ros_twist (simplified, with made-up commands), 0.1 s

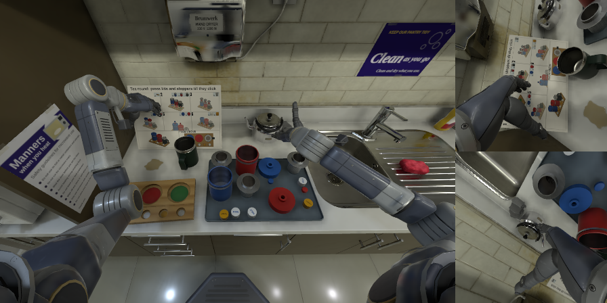R 633 -232 247, 99 2 15, 15 0 -99, 96, tips 15 -16 121, 25 135 106, 4 136 115, -16 131 110, -36 119 90. L 643 319 229, 32 29 -90, -68 74 0, 96, tips 15 12 123, 21 -106 124, 4 -106 125, -13 -107 122, -28 -104 102. Base. Head 0 49. Camera 112 0 650, 66 0 -75, 0 -100 0

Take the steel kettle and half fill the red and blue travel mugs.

right_twist: {linear: {x: 0.082, y: -0.003, z: -0.090}, angular: {x: 0.00, y: 0.00, z: 0.00}}
right_gripper: {position: 0.096}
right_thumb: {thumb_x: 0.000, thumb_y: 0.000, thumb_z: 0.000}
right_index: {index_x: 0.000, index_y: 0.000, index_z: 0.000}
right_middle: {middle_x: 0.000, middle_y: 0.000, middle_z: 0.000}
right_ring: {ring_x: 0.000, ring_y: 0.000, ring_z: 0.000}
right_little: {little_x: 0.000, little_y: 0.000, little_z: 0.000}
left_twist: {linear: {x: 0.000, y: 0.000, z: 0.000}, angular: {x: 0.00, y: 0.00, z: 0.00}}
left_gripper: {position: 0.096}
left_thumb: {thumb_x: 0.000, thumb_y: 0.000, thumb_z: 0.000}
left_index: {index_x: 0.000, index_y: 0.000, index_z: 0.000}
left_middle: {middle_x: 0.000, middle_y: 0.000, middle_z: 0.000}
left_ring: {ring_x: 0.000, ring_y: 0.000, ring_z: 0.000}
left_little: {little_x: 0.000, little_y: 0.000, little_z: 0.000}
cmd_vel: {linear: {x: 0.000, y: 0.000}, angular: {z: 0.00}}
head: {pan: 0.00, tilt: 0.00}
